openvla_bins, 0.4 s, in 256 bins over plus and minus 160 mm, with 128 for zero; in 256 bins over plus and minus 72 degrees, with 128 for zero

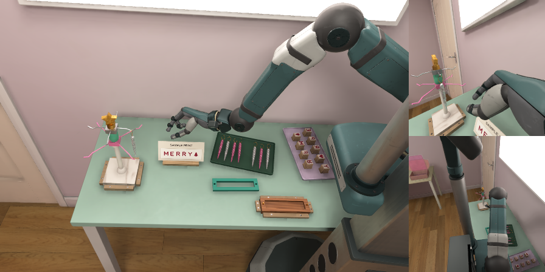R -106 -13 954, -75 61 24, -50 -77 40, 6, tips 15 31 124, 15 62 126, 6 43 74. Base. Camera 872, 6 -69 -72

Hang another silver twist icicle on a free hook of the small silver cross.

175 133 150 147 139 109 17 128 128 128 128 128 128 128 128 128 128 128 128
